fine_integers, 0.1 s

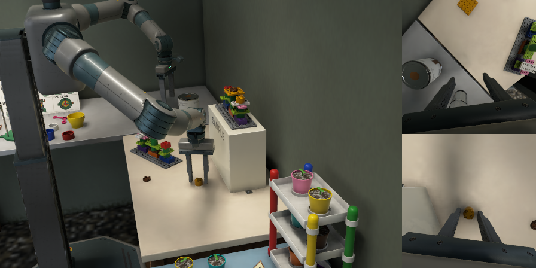R 492 -301 24, 0 0 -100, -90 44 0, 48. L 505 248 177, 0 0 -100, -61 -79 1, 80. Base. Camera 109 -1808 911, 24 88 -41, 96 -28 -5
49180,-30059,2397,16566,-26681,-27,4814,50454,24841,17731,29672,-10175,-32,7961,0,0,0

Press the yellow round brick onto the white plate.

49184,-30034,1902,16563,-26675,-39,4015,50448,24843,17733,29670,-10174,-31,7961,11,-8,-2
